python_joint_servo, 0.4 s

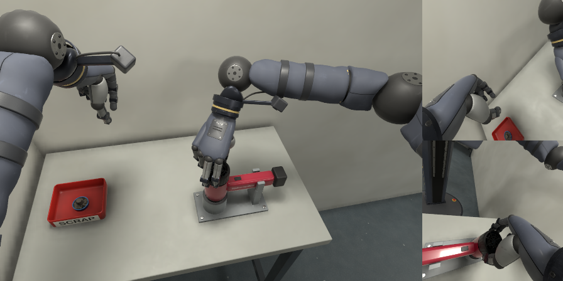R joints 90 26 -93 71 128 -81 -81, 540 -66 153, 0 0 -100, -53 85 0, 49, tips 15 15 125, 24 78 125, 6 80 125, -10 41 62, -21 40 56. L joints 94 24 -69 63 82 -74 2, 692 100 298, 0 0 -100, -80 60 0, 12, tips 15 -27 124, 15 -66 125, 7 -44 75, -10 -40 66, -21 -39 59. Torso joints 658. Base. Camera 248 171 658, 55 -40 -73, -56 -83 4
right.servo_j([1.579, 0.451, -1.619, 1.239, 2.230, -1.407, -1.412])
right.gripper.move(0.049)
right.move_thumb(0.015, 0.015, 0.125)
right.move_index(0.024, 0.078, 0.125)
right.move_middle(0.006, 0.080, 0.125)
right.move_ring(-0.010, 0.041, 0.062)
right.move_little(-0.021, 0.040, 0.056)
left.servo_j([1.633, 0.416, -1.213, 1.106, 1.427, -1.292, 0.033])
left.gripper.move(0.012)
left.move_thumb(0.015, -0.027, 0.124)
left.move_index(0.015, -0.066, 0.125)
left.move_middle(0.007, -0.044, 0.075)
left.move_ring(-0.010, -0.040, 0.066)
left.move_little(-0.021, -0.039, 0.059)
torso.move(0.658)
base.move(0.000, 0.000, 0.000)

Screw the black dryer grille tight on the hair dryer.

right.servo_j([1.641, 0.625, -1.709, 1.540, 2.093, -0.992, -0.819])
right.gripper.move(0.035)
right.move_thumb(0.017, 0.032, 0.121)
right.move_index(0.023, 0.069, 0.124)
right.move_middle(0.006, 0.068, 0.123)
right.move_ring(-0.010, 0.041, 0.057)
right.move_little(-0.021, 0.040, 0.053)
left.servo_j([1.634, 0.417, -1.217, 1.108, 1.428, -1.290, 0.036])
left.move_thumb(0.016, -0.028, 0.124)
left.move_index(0.016, -0.065, 0.125)
left.move_middle(0.006, -0.043, 0.074)
